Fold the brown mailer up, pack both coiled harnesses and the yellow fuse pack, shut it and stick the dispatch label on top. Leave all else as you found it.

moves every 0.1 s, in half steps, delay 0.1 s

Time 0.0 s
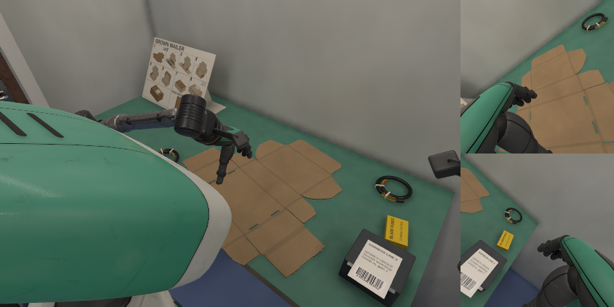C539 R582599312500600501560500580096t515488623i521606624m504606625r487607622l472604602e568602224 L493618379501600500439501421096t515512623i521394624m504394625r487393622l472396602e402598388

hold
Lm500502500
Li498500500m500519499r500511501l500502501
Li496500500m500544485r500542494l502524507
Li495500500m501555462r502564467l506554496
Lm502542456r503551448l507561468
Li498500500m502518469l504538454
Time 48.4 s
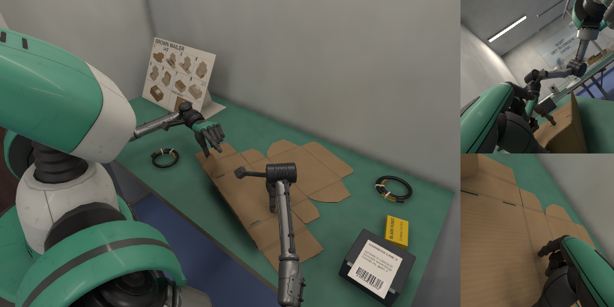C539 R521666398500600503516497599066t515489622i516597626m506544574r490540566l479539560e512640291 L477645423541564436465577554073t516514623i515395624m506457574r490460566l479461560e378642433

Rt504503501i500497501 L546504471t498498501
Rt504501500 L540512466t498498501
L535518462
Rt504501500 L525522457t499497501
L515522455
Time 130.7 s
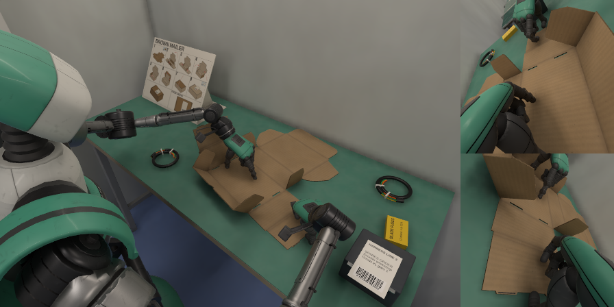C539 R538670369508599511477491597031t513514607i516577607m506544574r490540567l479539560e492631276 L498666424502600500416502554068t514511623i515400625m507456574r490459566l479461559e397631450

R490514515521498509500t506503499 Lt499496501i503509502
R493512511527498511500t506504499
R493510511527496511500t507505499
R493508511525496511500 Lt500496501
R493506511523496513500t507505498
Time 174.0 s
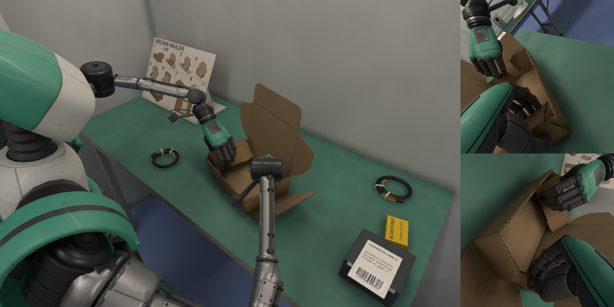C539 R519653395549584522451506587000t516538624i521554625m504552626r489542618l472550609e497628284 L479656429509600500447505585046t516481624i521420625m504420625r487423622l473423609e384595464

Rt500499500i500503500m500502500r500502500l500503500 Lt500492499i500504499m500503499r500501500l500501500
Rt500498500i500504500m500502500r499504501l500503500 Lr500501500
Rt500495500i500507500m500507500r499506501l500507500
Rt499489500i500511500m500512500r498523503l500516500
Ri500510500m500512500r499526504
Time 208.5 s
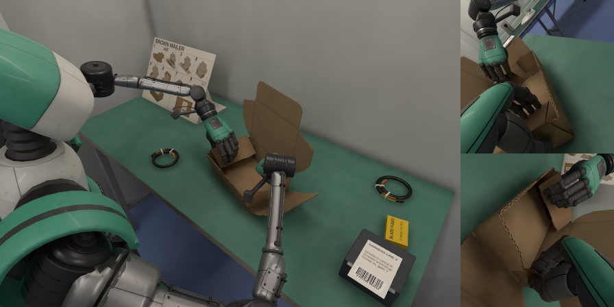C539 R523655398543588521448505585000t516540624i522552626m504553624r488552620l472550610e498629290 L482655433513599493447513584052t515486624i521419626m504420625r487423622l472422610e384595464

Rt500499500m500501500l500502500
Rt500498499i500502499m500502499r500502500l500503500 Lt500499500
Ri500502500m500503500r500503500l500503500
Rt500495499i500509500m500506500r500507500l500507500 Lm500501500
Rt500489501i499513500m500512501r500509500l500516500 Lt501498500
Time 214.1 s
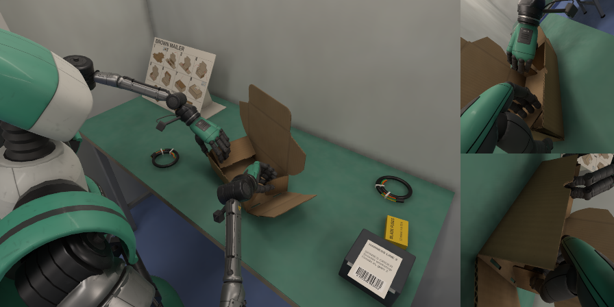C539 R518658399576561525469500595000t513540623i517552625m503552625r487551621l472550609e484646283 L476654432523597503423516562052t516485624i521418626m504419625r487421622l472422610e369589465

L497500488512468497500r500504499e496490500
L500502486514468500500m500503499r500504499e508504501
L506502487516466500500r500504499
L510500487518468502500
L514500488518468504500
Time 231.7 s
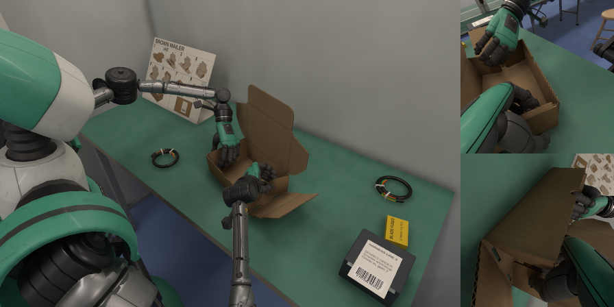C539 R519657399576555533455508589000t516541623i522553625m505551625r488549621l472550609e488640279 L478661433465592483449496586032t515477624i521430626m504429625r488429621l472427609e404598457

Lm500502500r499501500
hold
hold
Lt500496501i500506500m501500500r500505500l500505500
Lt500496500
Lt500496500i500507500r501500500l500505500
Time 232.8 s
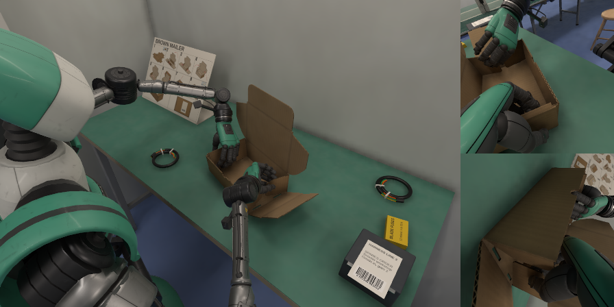C539 R519657399576555533455508589000t516541623i522553625m505551625r488549621l472550609e488640279 L478661433465592483449496586023t515470625i521434626m504430625r488430622l473435609e404598457

Lt500496500
Lt500499499
Lt501487495i500507498m500504499r500502500l500501500
Lt503475490i500514496m500507498r500503499l500502499
Lt504468485i499518494m500509497r500504499
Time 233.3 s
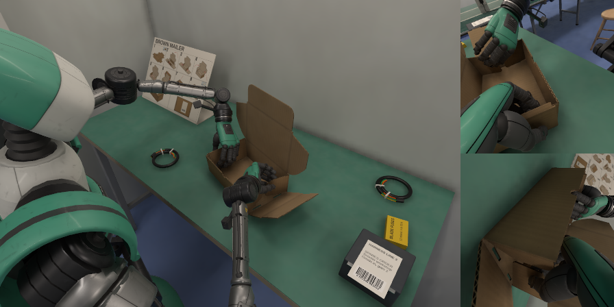C539 R519657399576555533455508589000t516541623i522553625m505551625r488549621l472550609e488640279 L477661434465592483449496586015t515464624i521436625m504432625r488431622l472435609e404598457

Lt503472486r500504499l500501500
R500502500497500506500t498516493i499489496m500496498r501499500 Li499518493m500505498l500501500
R500500500494496513500t499500500i500499500m500501500r500501500 Lt502478489r500502500
R502498500493494521500t500499500i500501500l500501500 Lm500505499r500502500
R502498500493494523500t500499500i500501499m500502500r499502500l500502500 Lt502477489i500519493r500502500l500501500
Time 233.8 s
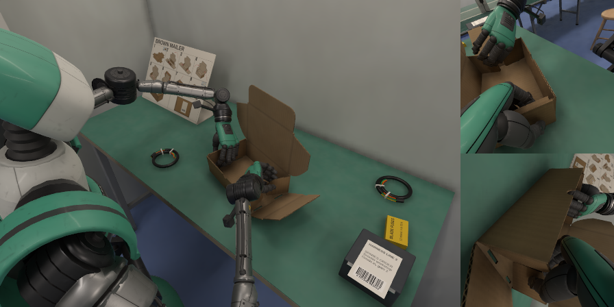C539 R519657399572561533453508588000t515539624i522555626m504551625r488549621l472550609e489639280 L477661434465592483449496586004t516456622i521438624m504437623r488436621l473437609e404598457

R504496498493494523500t500499499i500502499m500502500r500503500l500503500 Lr500502500
R504494500493494523500t500498500i500502500m500503500r500504500l500504500 Li499519493m500506498r500502500
R504494500493494523500t500492500i500509500m500511500r500514501l500513500
R504494500495494524500t500484501i500514501m500512500r500517501l500518500 Li498520492r500503499l500501500
R500494496493496523500t500483500i499514500m500516500l500518501
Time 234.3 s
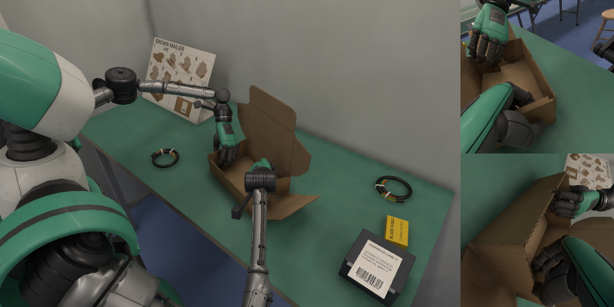C539 R519657399555577532447502585012t515533624i522561625m504559625r488558621l472559609e493635283 L478661433465592483449496586004t516456622i521438625m504437624r488437621l473438609e404598457

R491494487491500521500t500489500m500512500r500510500l500512500
R486492482490500519500t500496500m500508501r500507500l500507500
R484494480488500519500
R484496480488500519500t500501500
R484496480488500519500t500501500r500501500 Lt501476488m501507497l500501500
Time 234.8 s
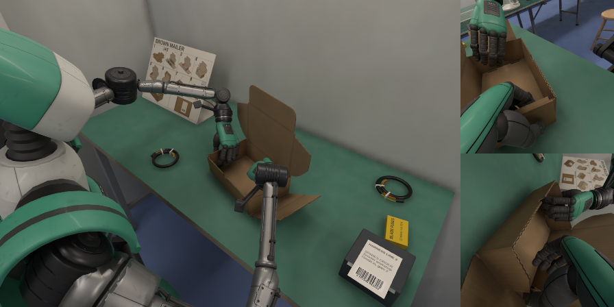C539 R516656395540588526446500584039t515519624i521573625m504574626r488573622l472576609e495632284 L478661433465592483449496586004t516457622i521438625m504438624r488438621l473438609e404598457

R486496482488500517500i500496500m500494499r500495500l501495500
R486496484490496515500
R486498486490494515500i500496500r500495500l500495500
R486498486490494513500t501504500i501500500m500501500r500496500l500496500
R487498488490492513500t501516498i500494499m500498500r500499500l500499500
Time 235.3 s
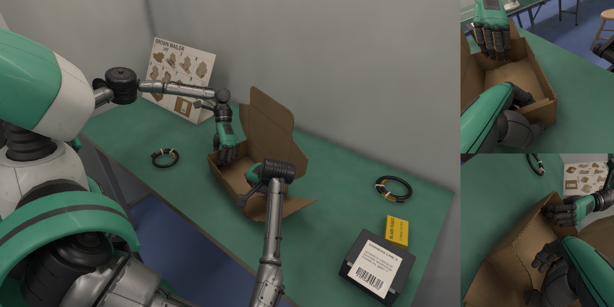C539 R512656390527594518444500583034t515520624i521569625m504568625r488569622l473571609e496631285 L477661433465592483449496586004t515457622i521439625m505438624r488437621l472438609e404598457

R487498488490492513500t503527493i500488497m500494498
R489496491493494511500t504533488i499483495m500490497
Rt503521492i499489497m500493498 Li499517493m500506497l501504499
R496498498t500481506i500510503m500505502
Rt500478508 Li500515494
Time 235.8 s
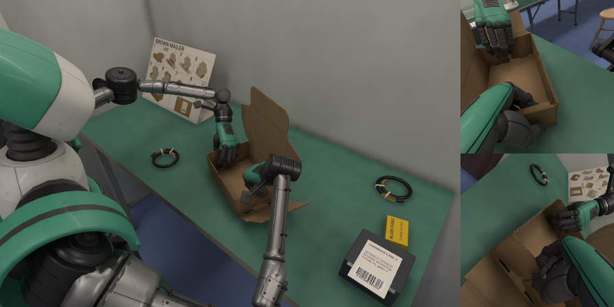C539 R509655388517598513439500579000t515547617i520557622m504560622r488567622l473570609e497630287 L477661433465592484450496586004t514458623i520441624m505438624r487436621l473435610e404598457

Rt500479506
R500500500t501489502
hold
hold
R500498500r500501500 Lt503475488r501504499
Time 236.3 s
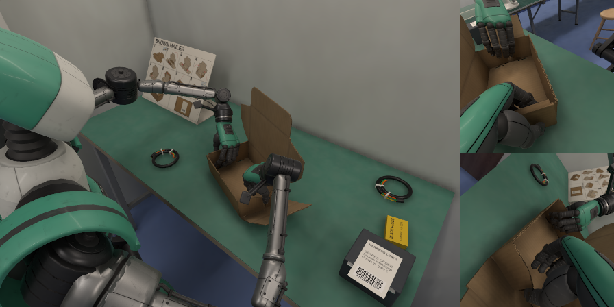C539 R509655388517598513439500579030t514522625i521567625m504568625r488567622l473570609e497630287 L477661433465592484450496586004t515458623i522441625m505438623r487436621l473436609e404598457

R504490502t501494499i500506500m500506500r500507500l500506500
R506482503t501491499i500509500m500509500r500509500l500509500
R506478501t501491499
R506474501t501496499
R504470498t500502500 Li498518493r500504499
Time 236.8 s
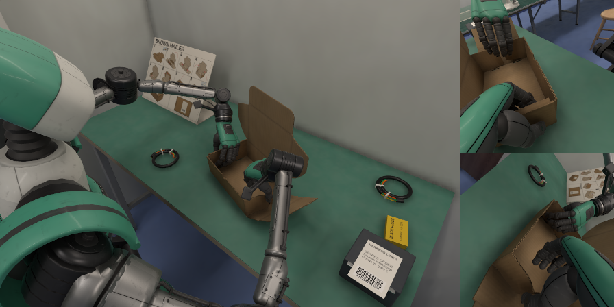C539 R510652388517598513439500579048t515513624i521576625m504576625r488576622l473578609e498629288 L478661434465592483449496586004t516458623i522440625m505438623r488438621l473438609e404598457

R500470496t500504500
R495472491500506500500
R489476489500514500500t499502500
R484484486502522500500
R478494483502530500500e495492461 Lt502477489
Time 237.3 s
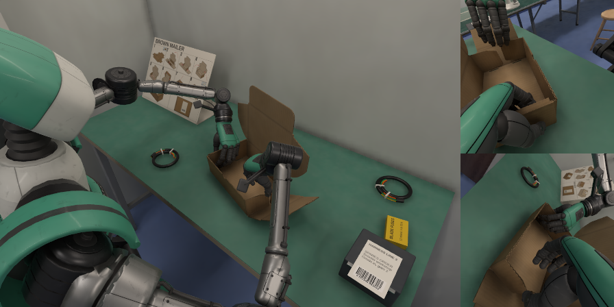C539 R510646386518598512443500582045t515516624i521576625m504576625r488577622l473579609e499627287 L478661434465592483449496586004t516458623i521440625m505438623r488438621l473439609e404598457

R476498479502534500500
R476502481502532500500
R485510488500520500500
R495522495
R500528500
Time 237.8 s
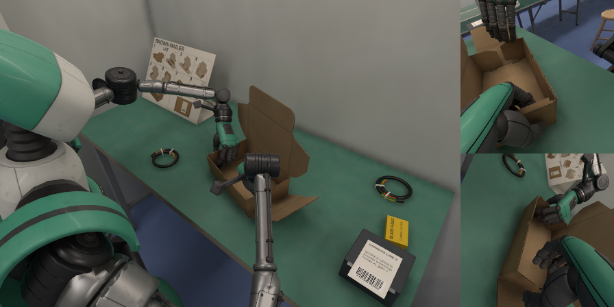C539 R504646382521598508466499594045t515517624i521576625m504577625r488577622l473579609e497626278 L477661433465592483449496586004t516458623i521440625m505438623r488439621l473439609e404598457

R500526500
R500516498
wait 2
Li499518492r500504498
R500500500t500502500i500497500m500498500r500497500l500498500
R504504502500498500500t500505500i500495500m500495500r500495500l500496500
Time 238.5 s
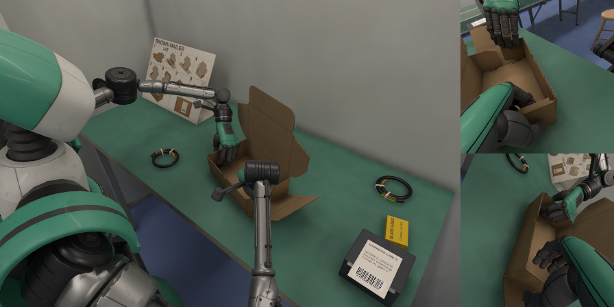C539 R504651382520598508466499594045t515517624i521576625m504577625r488577622l473579609e495627276 L477661433465592483449496586004t516458623i521440625m505438623r488439621l473439609e404598457

R509508505500496500500r500495500l500496500
R511510507500494500500t500504500i500496500m500495500r500496500l500496500
R511512507500492500500t500504500i500497500l500496500
R511512505500492500500m500499500
R511510505500494500500t501512498i500494499m500497499
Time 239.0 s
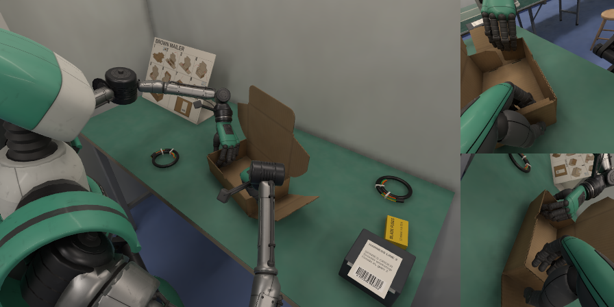C539 R506653383520598509463499593034t515522624i521571625m504571625r488571622l472574609e496628278 L477661433465592483449496586004t516458623i521440625m505439623r488439620l473439609e404598457

R511510505500494500500t500501500i500499500m499500500 Lt502478490
R511510505500494500500t500506499i500496500m500497500
R508506503t499495501i500503501m500501501
R502500502502498500500t500496501
R500498500
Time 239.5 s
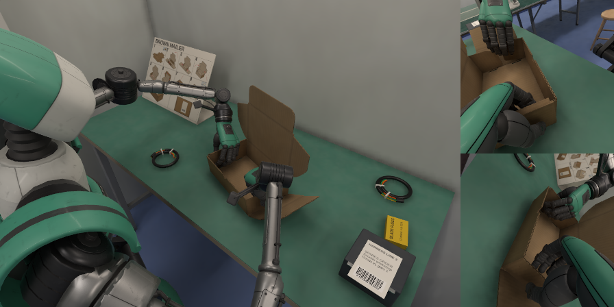C539 R509656385519598510457499590023t515529623i521566625m504568625r488570622l472572609e496629280 L478661433465592483449496586004t516458623i521440625m505439623r488439620l473439609e404598457

R500500498500500500500t500502501i500496500m500497500r500497500l500497500
R500500498t500505500i500494500m500495500r500495500l500495500
Rt500506500i500493500m500494500r500495500l500495500
Rt500506500i500493500m500495500r500495500l500495500
Rt500505500i500493500m500494500r500495500l500495500
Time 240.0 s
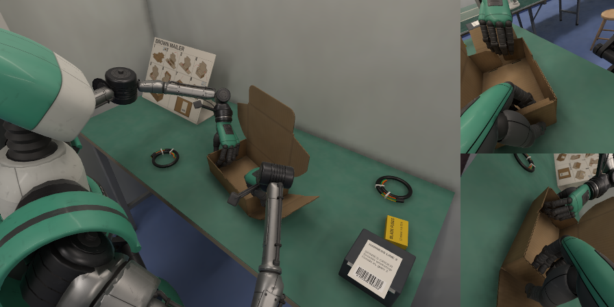C539 R510656385519598510457499590022t515528625i521564626m504566626r488567622l472568609e496629280 L478661433465592483449496586004t516458623i521440625m505439623r488439620l473439609e404598457

Rt500505500i500493500m500494500r500495500l500495500
Rt500505500i500493500m500494500r500495500l500494500
Rt500505500i500493500m500494500r500495500l500494500
Rt500506499m500494499r500495500l500494500
Rt500504500m500494500r500495500l500494500
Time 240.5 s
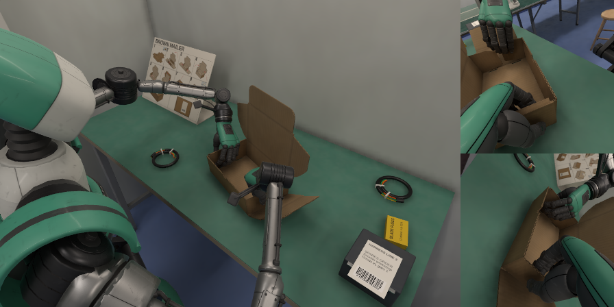C539 R510656385519598510457499590003t515536625i521554626m504556626r488558622l472559609e496629280 L478661433465592483449496586004t516458623i521440625m505439623r488439620l473439609e404598457

Rt501513495i499491496m500498498r500491500l500492500
Rt503526489i499485494m500496497r500492500
R500500502500498500500t505535481i498480490m500494495
R498500504498488500500t504534482i498481491r501494497 Lt501477489i499519492m500506498
R495500507498478500500t504535482i496479490m501493497r501493497
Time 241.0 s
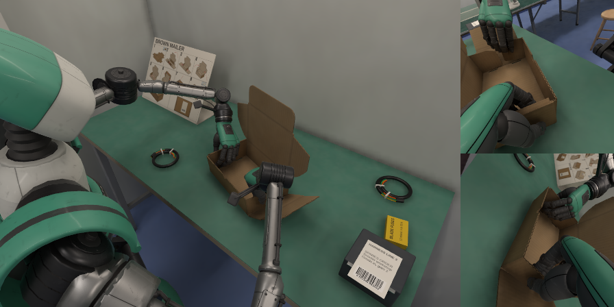C539 R510656385519598510457499590000t516538624i523550626m504551624r487550623l472549609e496629280 L478661433465592483449496586004t516458623i521440625m505439623r488439620l473439609e404598457

R495500509498476502500
R497502510496480504500
R501506506495488505500
R502508504495494505500
R504512502495498505500
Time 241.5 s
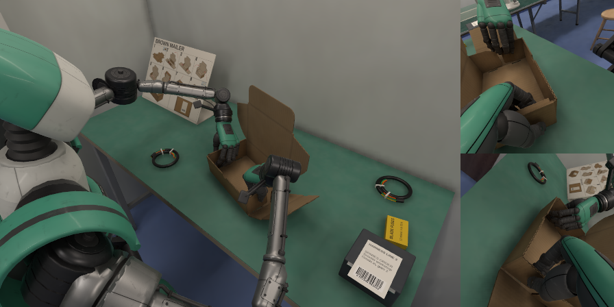C539 R509656387515598511442500581000t516539624i522551626m505550624r487549622l472549609e497629286 L477661434465592483449496586004t515458623i521440625m505439623r488439620l473439609e404598457

R504514502495500507500
hold
Rt503535482m500495498r502494497
hold
hold
R502514502500496502500
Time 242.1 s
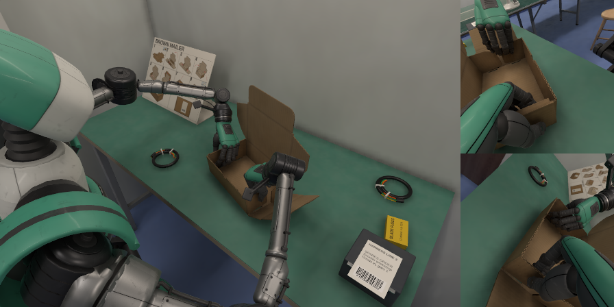C539 R509656387512599509440500580000t516539624i522550626m505550624r487549622l472549609e498629288 L477661433465592483449496586004t515458623i521440625m504439623r488439620l473440609e404598457

R501512506500492502500
R501514506498492500500
R499514506498494500500
R502516504
R504518504
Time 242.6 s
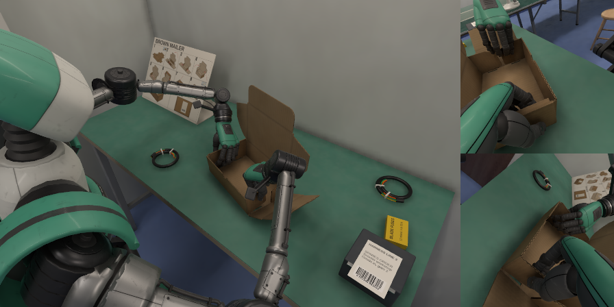C539 R508656388511599510435500576000t516539624i522550626m505551624r487549622l472549609e498629290 L477661433465592483449496586004t515458623i521440625m504439623r488439620l473440609e404598457

R504520502498500502500t502535482r502492496
R504522502t504535482m500493497r501494497
hold
R504522502
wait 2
Lt501480492i499516494m500504498
L502500500t501483493i499514494
Lt501484494i499513495m500503499l499500500
Lt501485494i500512495m500502499r501502499
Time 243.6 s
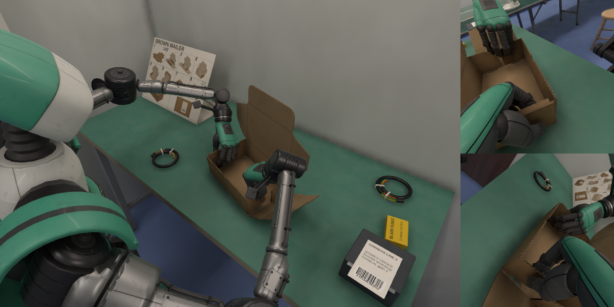C539 R508656388511599510434500576000t516539624i522550626m505550624r487549622l472549609e498629291 L477661433465592483449496586004t515459623i520440625m504439623r488440620l473440609e404598457

Lt501486495i500511496
hold
Lt501487495r500501499
Li500510496
Lt501490496i500508497m500501499
Lt500497499i500503499m500501500r500501500
Lt500501500i499500500m500499500r500500501
Li500499500r500499500l500499500
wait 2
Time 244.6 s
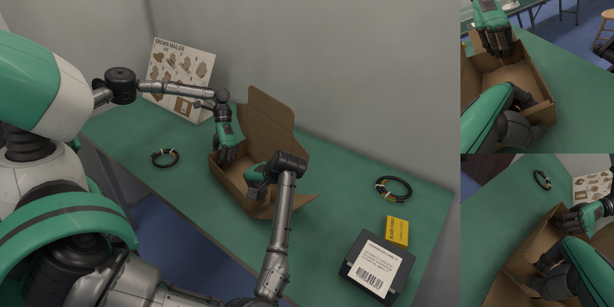C539 R509657388511599509435500576000t516539624i522550626m505551624r487550623l472549609e498629291 L477661433465592483449496586009t515462624i521438625m504438624r488438620l472439609e404598457

hold
Li500502500
Lr500501500
R498508498500500498500 Lt500498499i499502499
R496504498502500496500 Li499502499m500501500r501502500
R496500498503500494500 Li499502499
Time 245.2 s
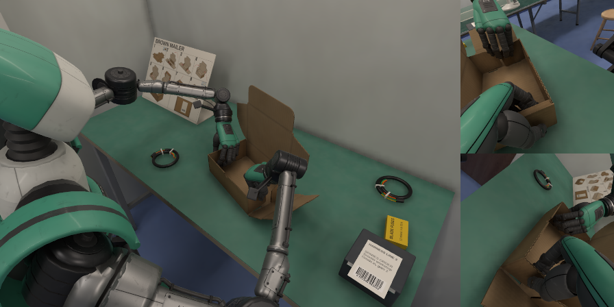C539 R509657389511599509435500576000t516539624i522550626m505551625r487550623l472549609e498630291 L477661433465592483449496586009t515462624i521438625m504437624r488438620l472439609e404598457

R496498498503500494500 Lt500497500
R498498498 Li500502499
R498498500502500498500 Lt500496499
Li501502500
Lt500500499i501498501m500502502r498497502l500504501
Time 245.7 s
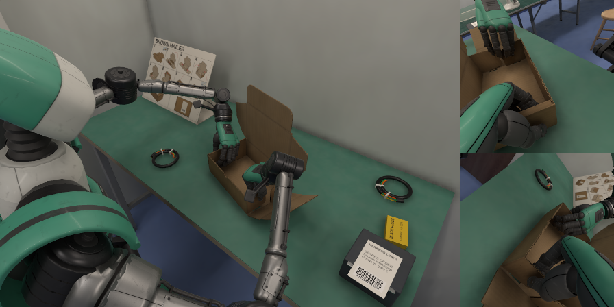C539 R508657388514598512434501575000t516539624i522551626m505551625r487549622l472549609e498630289 L477660433465592483449496586008t515462624i520439624m504438624r489439620l472439609e404598457

Lt500501500
Li500499500m500498501l500503500
Lt501487495i500506498m500500498r500502500l501499500
Lt503474489i499513495m500504497r500504499
Lt504466483i499517494m500508497r501505498
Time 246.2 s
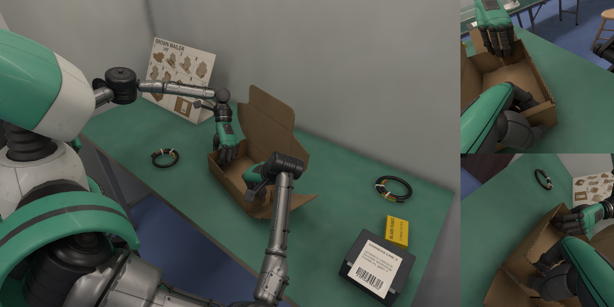C539 R508656388514598512434501575000t516539624i522550626m505551625r487549622l472549609e498630289 L477661434465592483449496586008t515461624i521439625m504438624r487437622l472440610e404598457

R500500500m500492495r502493497 Lt504471485i499516494r500504499l500502499
Ll500503499
hold
Lr501504499
hold
Rt501519493i498489496m500496498r501497498
Rt500501500i500501500m500499500r500499500
Rt500499500m500501500r500501500l500501500
Rt500499500i501502501m500502500r500502500l500502500
Rt500500499i500503501m500503500r500503500l500503500 L500500500500498500500
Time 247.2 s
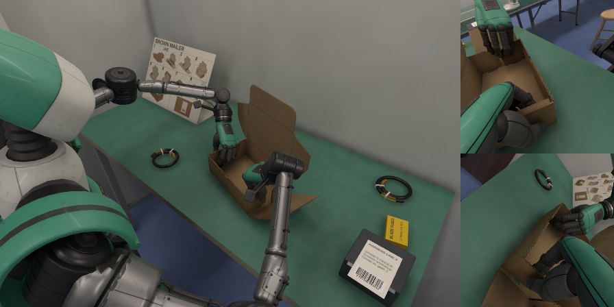C539 R508656388514598512434501575000t516536625i521550626m505551625r487550623l472549609e498630289 L477661433465592483449496586004t515458623i521440624m504440624r488440621l472441609e404598457

Rt501499499i501508502m500504500r500503500l500504500
Rt500493499i500513499m500509500r500510500l499512500
Rt500487500i500516500m499513501r501515500l500518500
Rt499490500i499513499r501511499l500514500
Rt499495500i499506499r500508499l501508500
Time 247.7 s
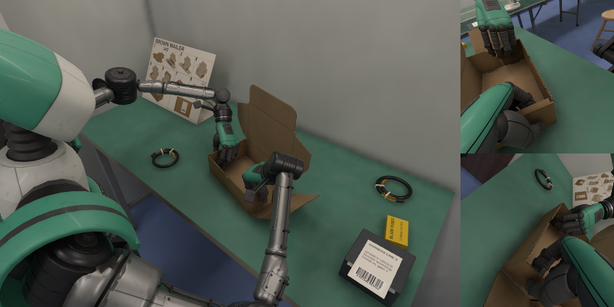C539 R508657388515598512434501575017t516529624i522561626m505561625r487560623l471562610e498630289 L477661433465592483449497586004t515458623i521440625m504439624r488440621l472441609e404599457

Rt499501500m500503500 Lt503473486i500517493m501507497l499501500
Rt500502500m500501500
R500488500t500498500i500504500m500505500r500505500l500505500
R500466500t500492500i500509500m500510500r500510500l500510500
R500446500500502500500i500509500
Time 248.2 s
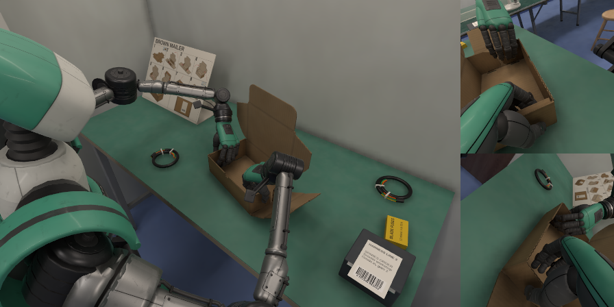C539 R508656388515598512434501575028t515525624i521568625m504568626r487569622l472570610e498629289 L477661433465592483448497586004t516458623i522440625m505440624r488440621l472441609e404599457

R500440500t500494500
R506436503500510498500
R515428508502522496500l500501500 Lr500504499l501500500
R522424505506530499500
R525424497509532505500e509472491
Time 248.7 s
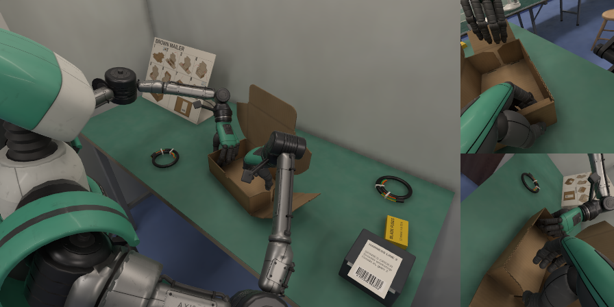C539 R510642389516598511439501579045t515517624i521577625m504577626r487578622l472579610e501624292 L477661433465592483448497586004t516458623i522440625m505440624r488440621l472441609e404599457

R524430485510526515500
R519444472511514525500
R516458464512506534500
R513464461514502536500
R510474469511502527500
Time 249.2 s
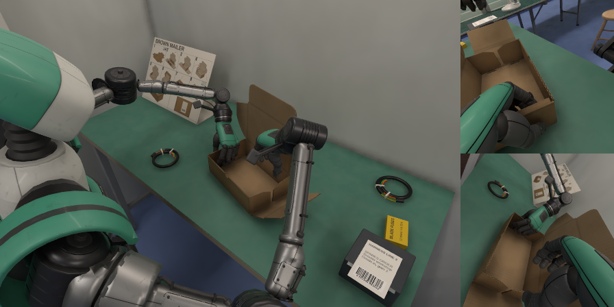C539 R515624384502598518458485589046t515516624i521577625m504577626r487578622l472580610e501620288 L477661433465592483448497586004t516458623i522440625m505440624r488440622l472441609e404598457

R506488485
R500496496
hold
Lt502474487r500505498l500501499
R509508479504504502500
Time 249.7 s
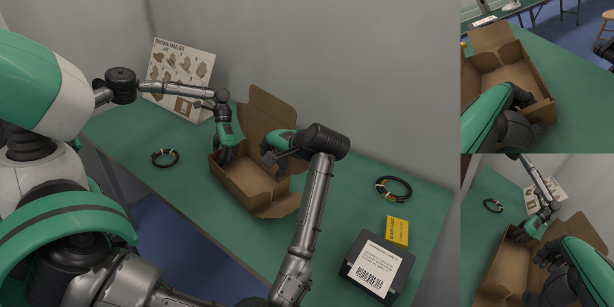C539 R516620381491597522461476589046t515516624i521577625m504577626r487578622l472580610e501621285 L477661433465592483448497586004t516458623i522440625m505440624r488440622l472441609e404598457

R523520442512514503500
R532528413520522504500 Ll501502500
R536532402522524505500
R535532409519522506500
R531534421517520506500e442476409
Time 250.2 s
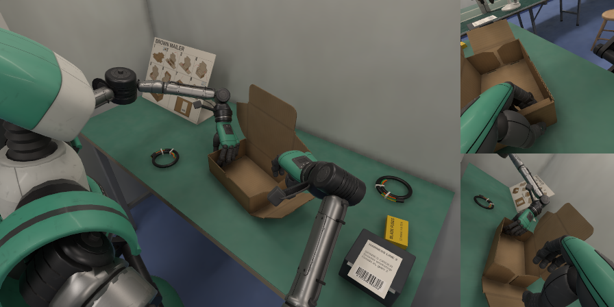C539 R523625365491593535474464590046t515516624i521577625m504577626r487578622l472580610e492622265 L477661433465592483448497586004t516459623i522440625m505440624r487441621l473442609e404598457

R526540433516520504500e444480425 Ll500500499
R518562448516522504500e439520451
R508586465516522504500
R500594484512520501500
R490588501508516501500
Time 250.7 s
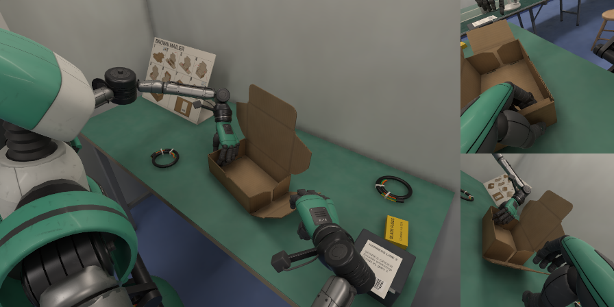C539 R529639350497586551494449586046t515516624i521577625m504577626r487578622l472580610e476625249 L477661433465592483448497586004t516459623i522440625m505440624r487441621l473441608e404598457

R481568522
R474550535
R471542543 L500498500
R471536543e501512510
R477510540502492500500e514506516
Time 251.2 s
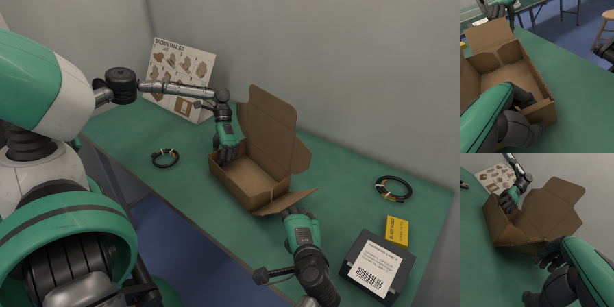C539 R524656355500584554500446584046t515516624i521577625m504577626r487578622l472580610e469635250 L477661433465592483448497586004t516459623i522440625m505440624r487441621l473441608e404598457

R484482534502480500500
R490468533504472500500
R490466533506468501500
R490466533510468501500
R488464533512470503500
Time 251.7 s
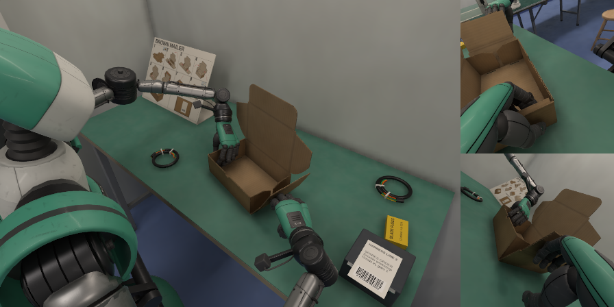C539 R520654364491583555488444582046t515516624i521577625m504577626r487578622l472580610e476637258 L477661433465592483448497586004t516459623i522440625m505440624r487441621l473441608e404598457

R486466535514474504500
R486470537513478506500m499500500
R483476538515480506500m499501500
R481484538515482506500
R479492540515482508500
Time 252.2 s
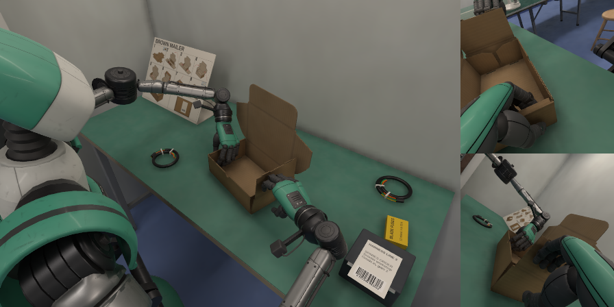C539 R515645375473575561470434568045t515516624i521577625m504577625r487578622l472580610e483642272 L477661433465592483448497586004t516459623i522440625m505440624r487441621l473441608e404598457

R479500542515482510500
R479504544511484507500e509512545
R479508540504488502500i500503501
R485512528489492493500m501500500
R488514519476496483500i501504501
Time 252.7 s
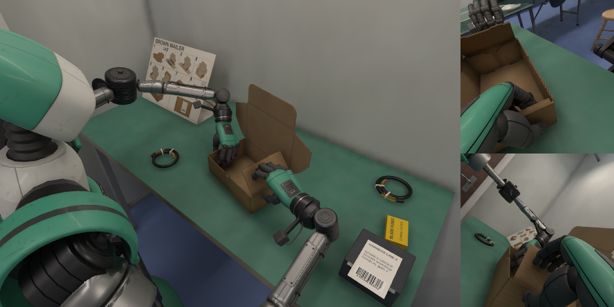C539 R510644386459566563465425556045t515516624i521575625m503577625r487578622l472580610e485645284 L477661434465592483448496586004t516459623i522441624m505440624r487441621l473442608e404599457

R491514511468500478500
R493516509466500478500i500501500 Lt501474487i498517493m500506497r501505498l500499501
R493518509466500478500i500499499
R495516509470500480500m500499500
R498510504481502488500m500499500
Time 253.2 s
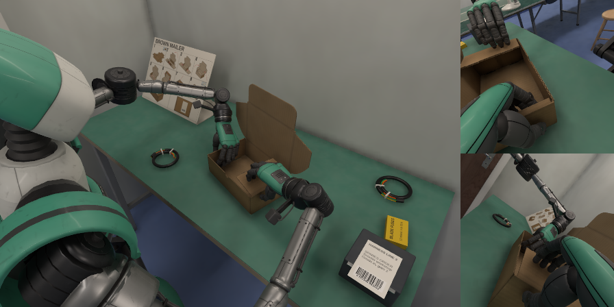C539 R508648389470584545453446570047t515516624i521579626m504578625r487578622l472580610e491639286 L477661433465592483448496586004t516459623i522441624m505440624r488441621l473441609e404599457

Rm500499500
hold
hold
R498502504493498495500
R497504506483498488500m499498500
